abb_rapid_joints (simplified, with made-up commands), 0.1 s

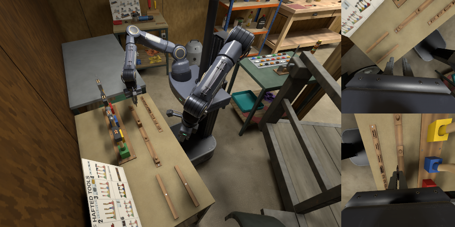R joints 14 60 47 97 -67 67 -26, 473 -65 933, 0 0 -100, 100 0 0, 5. L joints 37 7 6 101 -9 60 -74, 375 427 1086, 12 -12 -99, -71 -71 0, 23. Torso joints 593. Base. Camera 622 800 1746, -30 -60 -74, -89 45 -1
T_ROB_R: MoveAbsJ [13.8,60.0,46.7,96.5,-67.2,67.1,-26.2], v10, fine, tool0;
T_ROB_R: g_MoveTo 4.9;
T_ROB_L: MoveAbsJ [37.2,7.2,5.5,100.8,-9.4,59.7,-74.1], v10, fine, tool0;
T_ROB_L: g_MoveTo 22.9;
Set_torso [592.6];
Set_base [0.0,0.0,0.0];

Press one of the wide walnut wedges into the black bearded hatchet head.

T_ROB_R: MoveAbsJ [12.3,59.2,49.0,87.2,-63.3,73.5,-33.4], v400, fine, tool0;
T_ROB_R: g_MoveTo 0.0;
T_ROB_L: MoveAbsJ [37.2,7.1,5.5,100.7,-9.4,59.7,-74.1], v10, fine, tool0;
Set_base [-0.1,0.0,0.0];
